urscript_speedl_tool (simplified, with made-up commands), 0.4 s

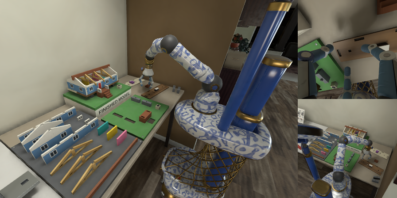R 17 484 1045, -2 100 -5, 99 3 12, 74, tips 0 -45 147, 39 22 147, -39 23 147. Base. Camera 558, 3 51 86, 100 -7 0

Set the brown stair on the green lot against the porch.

speedl(in_tool([0.241, 0.014, 0.009, -0.03, 0.08, 1.20]), a=5)
rq_move(123)
set_thumb([0.000, 0.000, 0.000])
set_index([0.000, 0.000, 0.000])
set_middle([0.000, 0.000, 0.000])
set_base([0.000, 0.000, 0.000])
